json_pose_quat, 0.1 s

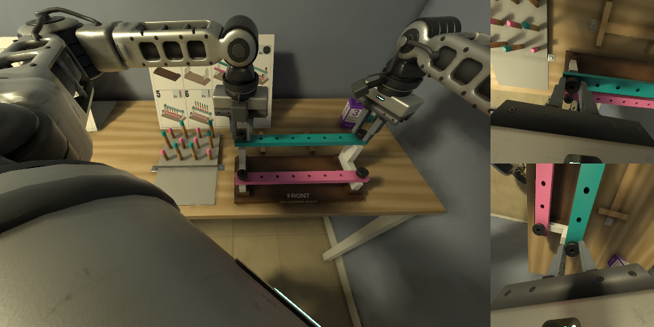R 563 16 157, 0 0 -100, 44 90 0, 25. L 371 260 156, 0 0 -100, 54 -84 0, 25. Base. Head 37 53. Camera 100 45 487, 49 37 -79, 60 -80 0
{"right": {"position": [0.563, 0.016, 0.157], "rotation": [0.000, -0.224, -0.975, -0.001], "gripper": 0.025}, "left": {"position": [0.371, 0.260, 0.156], "rotation": [0.001, 0.960, 0.281, 0.000], "gripper": 0.025}, "base": [0.000, 0.000, 0.000], "head": [0.645, 0.918]}

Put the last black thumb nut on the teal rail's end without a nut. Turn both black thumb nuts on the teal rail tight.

{"right": {"position": [0.562, 0.016, 0.157], "rotation": [0.000, -0.374, -0.927, -0.001], "gripper": 0.000}, "left": {"rotation": [0.000, 0.999, 0.054, 0.002], "gripper": 0.000}}
